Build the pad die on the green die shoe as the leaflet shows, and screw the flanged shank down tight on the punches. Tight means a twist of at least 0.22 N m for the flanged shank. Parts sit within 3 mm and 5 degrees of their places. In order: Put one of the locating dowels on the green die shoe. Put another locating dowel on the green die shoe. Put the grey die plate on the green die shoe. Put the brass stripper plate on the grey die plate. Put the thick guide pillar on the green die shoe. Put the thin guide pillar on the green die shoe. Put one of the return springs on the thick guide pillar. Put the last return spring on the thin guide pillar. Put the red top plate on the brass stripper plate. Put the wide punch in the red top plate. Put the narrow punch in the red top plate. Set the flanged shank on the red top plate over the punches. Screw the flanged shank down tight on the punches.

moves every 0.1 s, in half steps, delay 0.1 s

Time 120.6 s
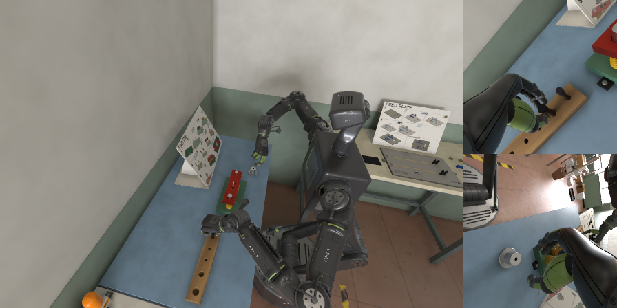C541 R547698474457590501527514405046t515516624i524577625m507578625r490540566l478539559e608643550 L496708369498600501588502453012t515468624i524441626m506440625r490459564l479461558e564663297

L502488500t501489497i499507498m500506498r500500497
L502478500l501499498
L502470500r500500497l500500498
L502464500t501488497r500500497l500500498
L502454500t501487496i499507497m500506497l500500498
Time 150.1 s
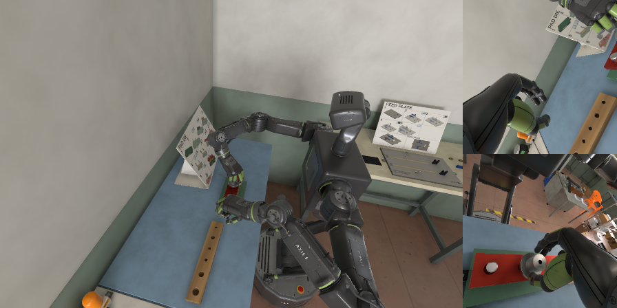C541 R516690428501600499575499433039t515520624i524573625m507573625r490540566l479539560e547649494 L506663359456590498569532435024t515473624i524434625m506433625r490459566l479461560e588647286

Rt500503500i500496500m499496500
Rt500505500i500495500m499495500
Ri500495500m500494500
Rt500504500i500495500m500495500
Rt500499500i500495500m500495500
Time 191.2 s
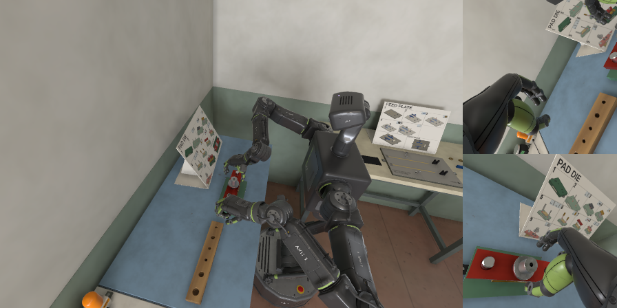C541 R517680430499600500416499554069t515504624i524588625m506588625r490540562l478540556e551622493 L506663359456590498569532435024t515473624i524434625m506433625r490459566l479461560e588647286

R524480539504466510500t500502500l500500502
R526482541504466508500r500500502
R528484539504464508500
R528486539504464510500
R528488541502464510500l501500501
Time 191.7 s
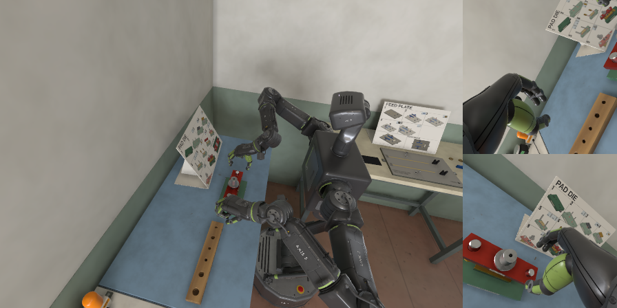C541 R522676439491600502404491527066t515506625i524587625m506588625r490540566l478539559e558621508 L506664359456590498569532435024t515473624i524434625m506433625r490459566l479461560e588647286

R526488541502466510500
R526490541500466510500
R524490539500466508500
R520492533500472506500
R517494525500480506500
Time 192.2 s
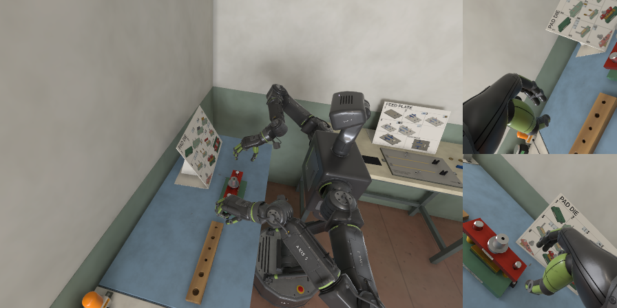C541 R529673451480598498402480491066t515506624i524587625m506588625r490540566l479539560e575627532 L506664359456590498569532435024t515473624i524434625m506433625r490459566l479461560e588647286

R511498513500490504500
R504498504
hold
hold
hold
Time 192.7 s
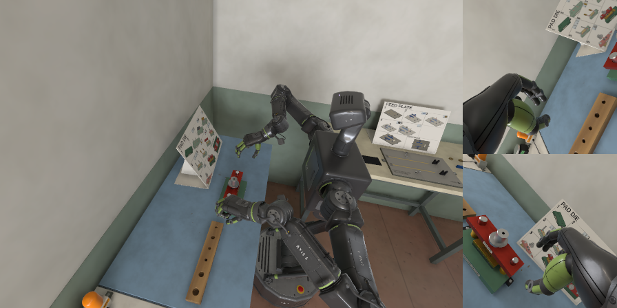C541 R531673453478598497404478485066t515506624i524587625m506588625r490540566l479539560e579628534 L506664359456590498569532435024t515473624i524434625m506433625r490459566l479461560e588647286

hold
hold
hold
hold
hold
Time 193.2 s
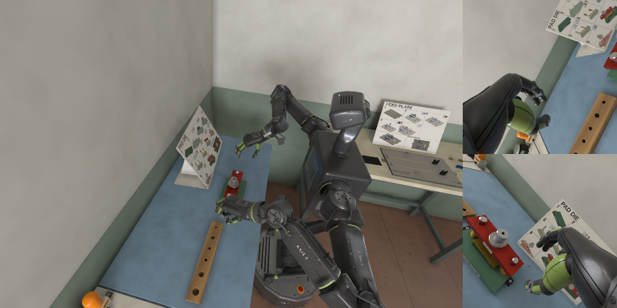C541 R531673453478598497404478485066t515506624i524587625m506588625r490540566l479539560e579628534 L506664359456590498569532435024t515473624i524434625m506433625r490459566l479461560e588647286

hold
hold
hold
hold
hold
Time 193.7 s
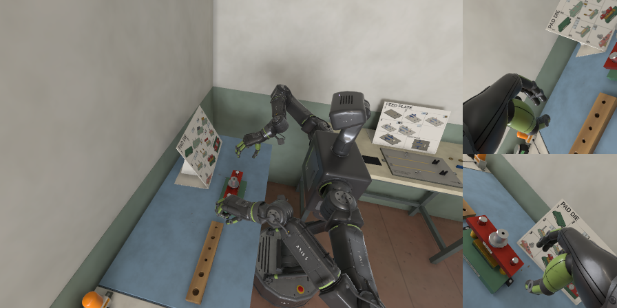C541 R531673453479598497404478485066t515506624i524587625m506588625r490540566l479539560e579628534 L506664359456590498569532435024t515473624i524434625m506433625r490459566l479461560e588647286

done
